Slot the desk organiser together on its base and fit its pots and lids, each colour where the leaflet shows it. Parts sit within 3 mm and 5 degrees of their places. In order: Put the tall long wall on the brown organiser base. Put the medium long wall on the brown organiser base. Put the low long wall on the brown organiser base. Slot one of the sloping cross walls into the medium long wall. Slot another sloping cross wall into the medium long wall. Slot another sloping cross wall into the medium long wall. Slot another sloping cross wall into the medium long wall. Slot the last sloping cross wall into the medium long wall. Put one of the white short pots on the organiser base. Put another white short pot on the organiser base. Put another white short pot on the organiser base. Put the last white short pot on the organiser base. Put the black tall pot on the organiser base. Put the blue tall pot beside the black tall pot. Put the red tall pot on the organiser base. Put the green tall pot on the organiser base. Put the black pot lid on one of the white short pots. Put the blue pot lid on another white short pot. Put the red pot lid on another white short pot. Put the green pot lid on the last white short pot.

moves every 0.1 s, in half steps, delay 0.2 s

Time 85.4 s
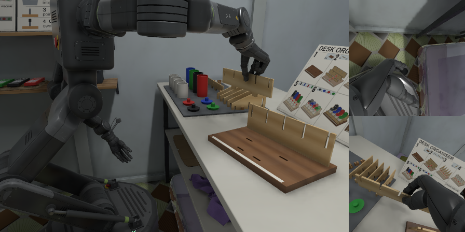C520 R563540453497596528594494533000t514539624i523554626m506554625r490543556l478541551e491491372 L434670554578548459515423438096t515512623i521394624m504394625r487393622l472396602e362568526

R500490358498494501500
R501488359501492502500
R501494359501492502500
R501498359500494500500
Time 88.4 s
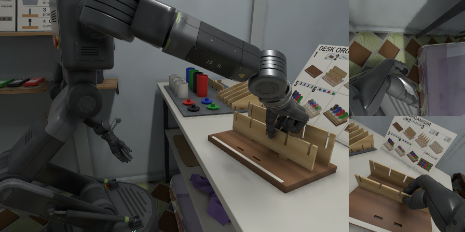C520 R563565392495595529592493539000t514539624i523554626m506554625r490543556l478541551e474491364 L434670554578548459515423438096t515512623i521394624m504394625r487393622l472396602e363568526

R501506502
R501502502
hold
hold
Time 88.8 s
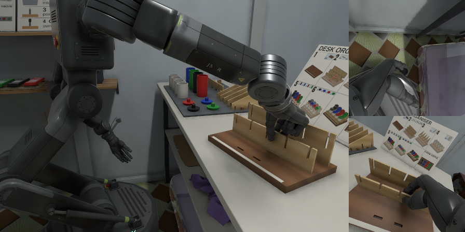C520 R564566392495595530592493539000t514539624i523554626m506554625r490543556l478541551e474491364 L434670554578548459515423438096t515512623i521394624m504394625r487393622l472396602e363568526

Rt502514495i499492497m500494497
Rt501505498i500497499m500498499
Rt500499500i500501500m500501500
Rt500499500
Rt500499500i499502500m500502500
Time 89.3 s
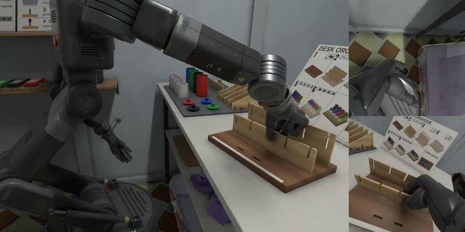C520 R564566392495595529592493539001t515538624i524554626m506555625r490543556l478541551e475491364 L434670554578548459515423438096t515512623i521394624m504394625r487393622l472396602e363568526

R500500504t500498500i500502500m500502500
Rt500495500i499506500m500505500r500499501l500500501
Rt500495500i500507499m500505500r500498503l500500503
Rt500497500i500505499m500503500r500497504l500499503
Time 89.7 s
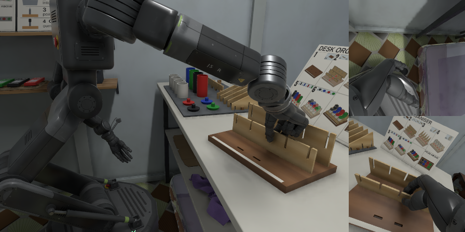C520 R563567392495595529592493539006t514536624i524556626m506557625r490543556l478541551e475491364 L434670554578548459515423438096t515512623i521394624m504394625r487393622l472396602e363568526

Rr500498506l501498505
R501498502r500499504l500499503
Ri500499500l500500503
Rr500500502l500500502
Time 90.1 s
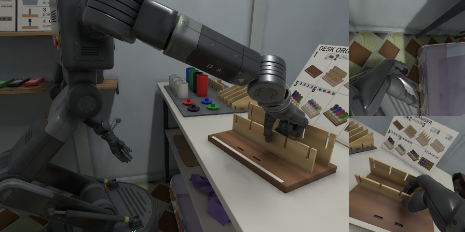C520 R563567392495595529592493539014t514532624i523562625m506561625r490540561l478540556e475491364 L434670554578548459515423438096t515512623i521394624m504394625r487393622l472396602e363568526

Rr500500502
Rr500500502
Rr500500502l501500501
R501482502
R501452502
R499422513e474492492
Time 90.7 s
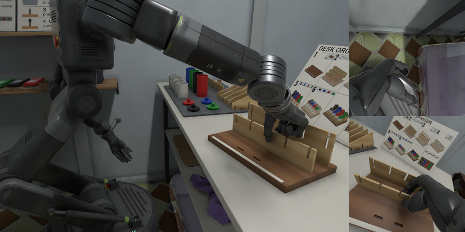C520 R563567392495595529592493539014t514532624i523561625m506561625r490540565l478540558e475491364 L434670554578548459515423438096t515512623i521394624m504394625r487393622l472396602e363568526

R496406541500502500500
R497418576t501497500i500503500m500503500
R494458614498504501500
R495494640498504501500
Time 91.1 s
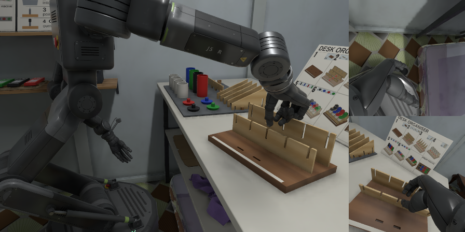C520 R563554395496595530592492539014t514532624i523561625m506561625r490540566l479540559e470489363 L434670554578548459515423438096t515512623i521394624m504394625r487393622l472396602e363568526

R495510649500506500500t500499500
R494510647500506500500
R493508650500506500500
R492508648500506500500
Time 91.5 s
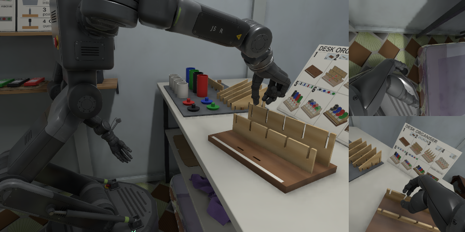C520 R562549420496596528593493536019t515529624i523564625m506564625r490540566l479540559e475486364 L434670554578548459515423438096t515512623i521394624m504394625r487393622l472396602e363568526

R493508650500506500500
R495508649500506500500
R496508647500506500500e590542565
R495508645500508500500e593538581
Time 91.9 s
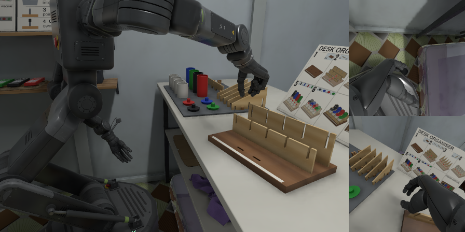C520 R560552451497596528594493533020t515529624i523564625m506564625r490540566l479540559e489490371 L434670554578548459515423438096t515512623i521394624m504394625r487393622l472396602e363568526

R494508647499506498500e590542593
R493510646499506498500e584544605
R492510648500506500500e577544619
R494510647500506500500e569534625
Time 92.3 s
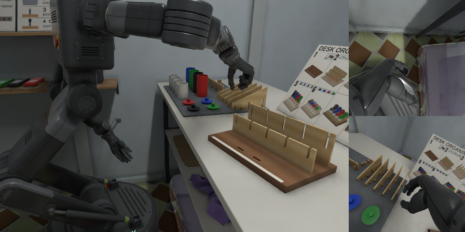C520 R559553480498596528596493529020t515529624i523564625m506564625r490540566l479540559e508499387 L434670554578548459515423438096t515512623i521394624m504394625r487393622l472396602e363568526

R492508648499506498500
R493508646497506499500
R493508646499506498500
R492508648500506500500e518520648
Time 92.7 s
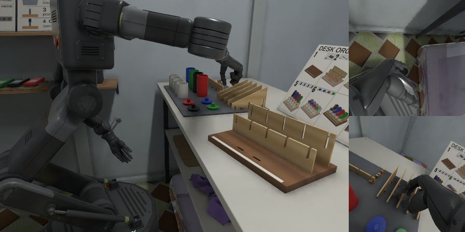C520 R558556511499596528597493525020t515529624i523564625m506564625r490540566l479540559e522507412 L434670554577548459515423438096t515512623i521394624m504394625r487393622l472396602e363568526

R491510646500506500500e505512649
R492508648499506498500e494506652
R492510644e478508652
R492508635499504498500e466502640
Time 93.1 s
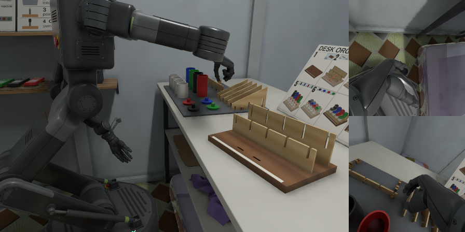C520 R556557541500596528598494521020t515529624i523564625m506564625r490540566l479540559e526511443 L434670554577548459515423438096t515512623i521394624m504394625r487393622l472396602e363568526

R494506610500504500500e463498617
R496504574e470496579
R499502533502502499500
hold
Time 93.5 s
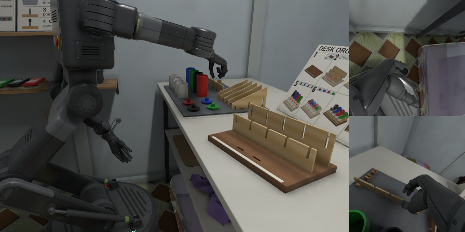C520 R554559568501597526598494518020t515529624i523564625m506564625r490540566l479540559e521512471 L434670555577548459515423438096t515512623i521394624m504394625r487393622l472396602e363568526

hold
hold
hold
hold
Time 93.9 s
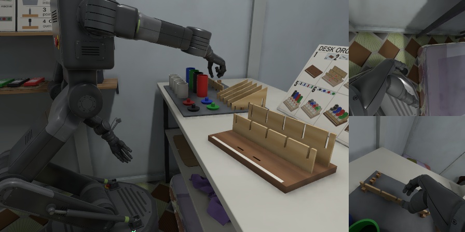C520 R554560572502596527598494517020t515529624i523564625m506564625r490540566l479540559e519511476 L434670554578548459515423438096t515512623i521394624m504394625r487393622l472396602e362568526

hold
R500500496
hold
hold
hold
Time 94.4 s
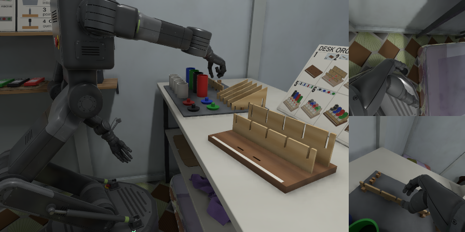C520 R554560572502596527598493517020t515529624i523564625m506564625r490540566l479540559e519511476 L434670554578548459515423438096t515512623i521394624m504394625r487393622l472396602e362568526

R499518498
R499538498
R499550498499500498500
R502544499t500503500i500497500m500497500
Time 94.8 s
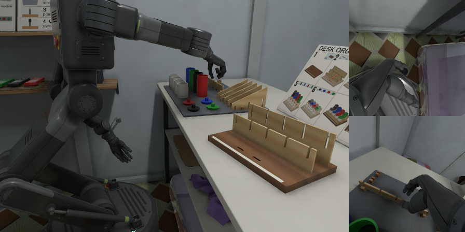C520 R554563572502596527598494517020t515529624i523564625m506564625r490540566l479540559e519512476 L434670554578548459515423438096t515512623i521394624m504394625r487393622l472396602e362568526

R500532500t500506500i500495500m500495500
R500516500
Rt500505500i500495500m500495500
Rt500505500i500495500m500495500
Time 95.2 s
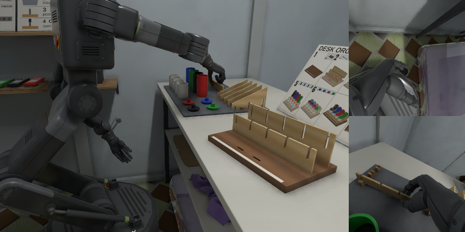C520 R554571572503596526598493517012t515533625i523561625m506561625r490540566l479540559e517517476 L434670555578548459515423438096t515512623i521394624m504394625r487393622l472396602e362568526

Rt500505500i500495500m500495500
Rt500505500i500495500m500495500
Rt500501500i500496500m500499500
Rt500507497i499497498m500497498
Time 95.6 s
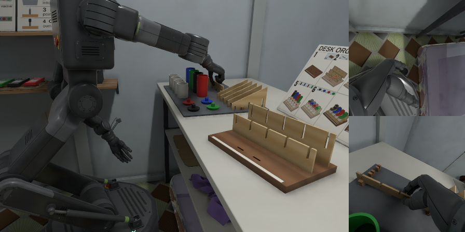C520 R554571572503596527598493517003t515538625i524555626m506555626r490540566l479540559e516517477 L434670554578548459515423438096t515512623i521394624m504394625r487393622l472396602e362568526

Rt501514494i498495497m500495496r500500497l500500498
Rt502519493i498493497m499493496
Rr500500497l501500497
R500496500t502516494i499492497r500500497
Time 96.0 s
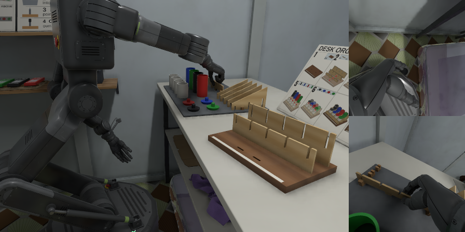C520 R554571572503596526598493517001t515539624i523555625m506555625r490540564l479540558e516517476 L434670554578548459515423438096t515512623i521394624m504394625r487393622l472396602e362568526

R502484499m500492496r500500497l501500498
R502470499r500500497l500500498
R501462497
R499462498r500501497l500500498
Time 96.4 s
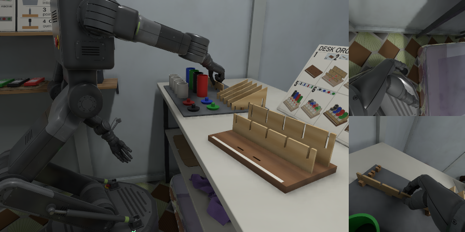C520 R554569572503596527598493517000t515540624i524555625m506555625r490540561l479540555e517517477 L434670554578548459515423438096t515512623i521394624m504394625r487393622l472396602e362568526

R499476498
Rl500501498
R502498499
Rr499501499
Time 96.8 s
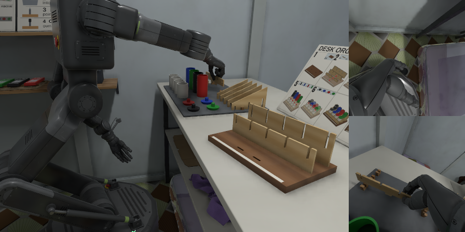C520 R554564572503596527598493517000t515540624i524554625m506555625r491541558l479540553e518514476 L434670554578548459515423438096t515512623i521394624m504394625r487393622l472396602e362568526

hold
Rl500501499
R499494498r500501499e504490498
R500470491
R500446476
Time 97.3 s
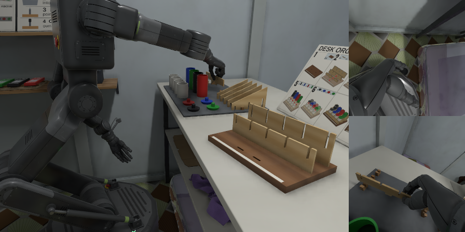C520 R554564572503596526598493517000t515540624i524554625m506555625r490541557l478541552e518514476 L434670554578548459515423438096t515512623i521394624m504394625r487393622l472396602e362568526

R501444434501498502500
R501460390500494500500
R504476362500494500500e537492357
R502486357501494502500e524490353
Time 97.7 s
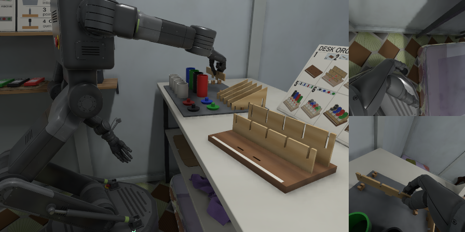C520 R554555563502596527598493518000t515540624i524554625m506555625r490542556l478542551e522510469 L434670555578548459515423438096t515512623i521394624m504394625r487393622l472396602e362568526

R500488358499494503500e511488353
R500490358499494503500e496488355
R500490358499494503500e484484352
R501490359501494502500e471480357
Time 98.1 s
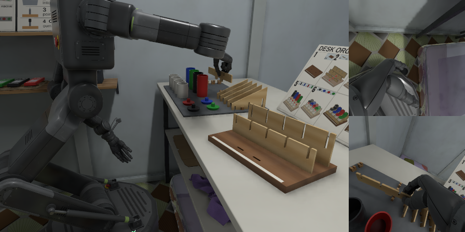C520 R555551534502596527597492522000t515540624i524554625m506555625r490542556l478542551e527509440 L434670554578548459515423438096t515512623i521394624m504394625r487393622l472396602e362568526

R500488358498494501500e458476357
R501488359498494501500e445470362
R501488361499494503500
R500490362501494502500
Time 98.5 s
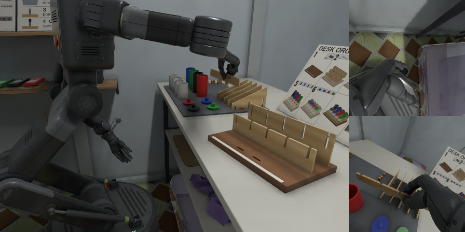C520 R555549505500596527596492525000t515540624i524554625m506555625r490542556l478542551e522505410 L434670554578548459515423438096t515512623i521394624m504394625r487393622l472396602e362568526

R499488360500494500500
R500488362500494500500
R498488363499494503500
R496488364499494503500
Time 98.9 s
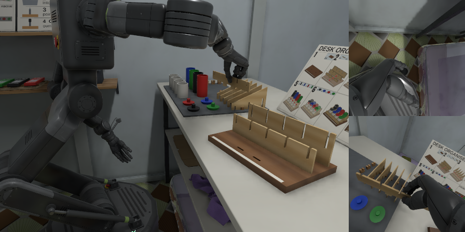C520 R555547476499596527595493529000t515540624i524554625m506555625r490542556l478542551e506498385 L434670554578548459515423438096t515512623i521394624m504394625r487393622l472396602e362568526

R496488364500494500500
R497488361500494500500e396462450
R493488363500494500500e399470460
R492488365500494500500
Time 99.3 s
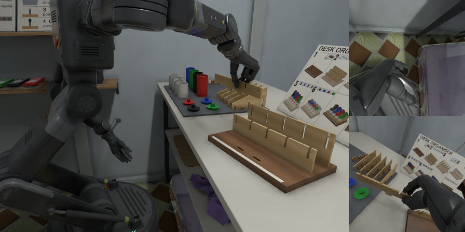C520 R554545447498596528594493533000t515540624i524554625m506555625r490542556l478542551e484488368 L434670554578548459515423438096t515512623i521394624m504394625r487393622l472396602e362568526

R492488364498494501500t503516494i498491496m499493497r500501499
R493486363498494501500
R490488364501494502500e440514488
R491492368501492502500e454528490
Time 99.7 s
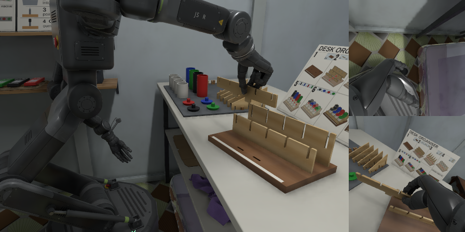C520 R552542418497596527593493537000t515540624i524554625m506555625r490543556l478542551e466483362 L434670554578548459515423438096t515512623i521394624m504394625r487393622l472396602e362568526

R490506371
R493530387498494501500
R496574427498496501500
R499608474
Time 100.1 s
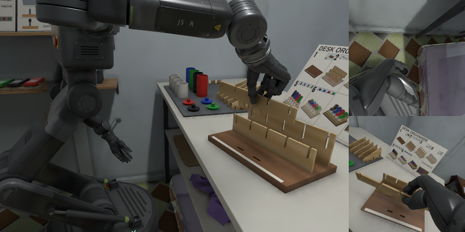C520 R550543391495596528591493540000t516540624i524554625m506555625r490543556l478542551e456487360 L434670554578548459515423438096t515512623i521394624m504394625r487393622l472396602e363568527

R499610498
R502586504
R501546502
R499514503
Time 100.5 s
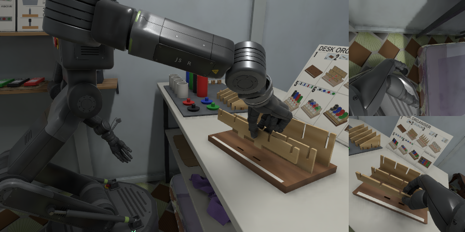C520 R550563384494596528591494542000t516540624i524554625m506555625r490543556l478542551e458493360 L434670554577548459515423438096t515512623i521394624m504394625r487393622l472396602e363568527

hold
R499498503
hold
hold
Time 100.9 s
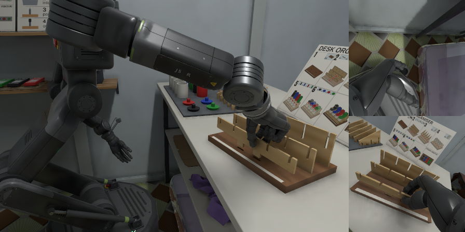C520 R549567384494596527591494542000t516540624i524554625m506555625r490543556l478542551e460494360 L434670554578548459515423438096t515512623i521394624m504394625r487393622l472396602e363568527

R502498504
R502496505
R501496506
hold
hold
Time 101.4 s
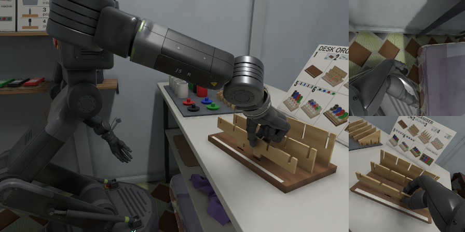C520 R550567384494596527591494542000t516540624i524554625m506555625r490543556l478542551e460494360 L434670554578548459515423438096t515512623i521394624m504394625r487393622l472396602e363568527

hold
R502500504
R502504504497500499500
R502508504
R499510503497500499500
R501510502
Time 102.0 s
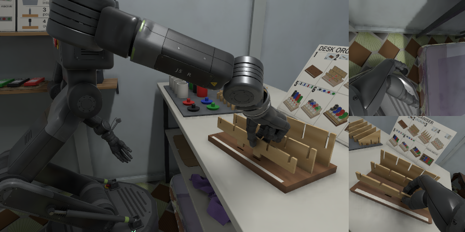C520 R550567385495596527591494541000t516540624i524554625m506555625r490543556l478542551e460494360 L434670554578548459515423438096t515512623i521394624m504394625r487393622l472396602e363568527

R501510502
R502510504
R501508502
R499508503
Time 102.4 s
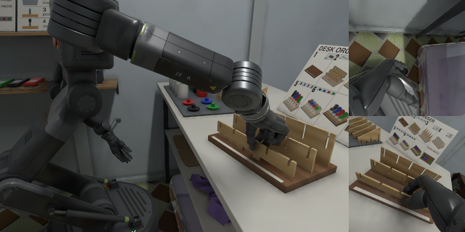C520 R550570385495597526591494542000t516540624i524554625m506555625r490543556l478542551e461495361 L434670554578548459515423438096t515512623i521394624m504394625r487393622l472396602e363568527

R499510503
R502508504
hold
hold
